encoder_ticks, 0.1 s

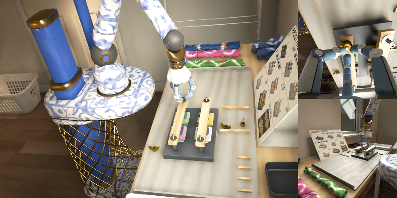R joints -29 18 -48 130 22 39 4, 383 -84 113, 0 -1 -100, 78 -62 0, 12, tips 0 -13 144, 15 8 145, -11 6 144. Torso joints 521. Base. Camera 604 -1027 830, -29 76 -58, 96 23 -18
1717,2257,1496,3532,2293,2492,2090,12,0,-13,144,15,8,145,-11,6,144,521,0,0,2048

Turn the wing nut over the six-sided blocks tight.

1645,2278,1415,3543,2344,2500,2311,17,0,-17,146,14,9,145,-15,8,146,521,0,0,2048
